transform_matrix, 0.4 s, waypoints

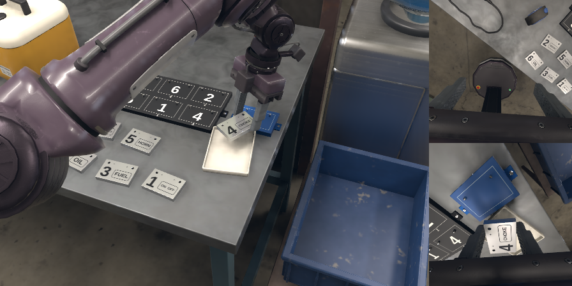R 414 -558 906, -10 24 -97, -91 -41 0, 50. L 443 -31 1162, 0 0 -100, 0 -100 0, 110. Camera -236 -388 1536, 68 -10 -73, -19 -98 -4
right matrix: 0.392 -0.914 -0.104 0.414 -0.883 -0.406 0.237 -0.558 -0.258 -0.001 -0.966 0.906; gripper: 0.050
left matrix: 1.000 0.001 -0.002 0.443 0.001 -1.000 0.002 -0.031 -0.002 -0.002 -1.000 1.162; gripper: 0.110

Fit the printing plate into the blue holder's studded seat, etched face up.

right matrix: 0.107 -0.994 -0.030 0.421 -0.960 -0.111 0.259 -0.573 -0.260 0.001 -0.966 0.907; gripper: 0.040
left matrix: 1.000 0.001 -0.001 0.443 0.001 -1.000 0.001 -0.031 -0.001 -0.001 -1.000 1.162
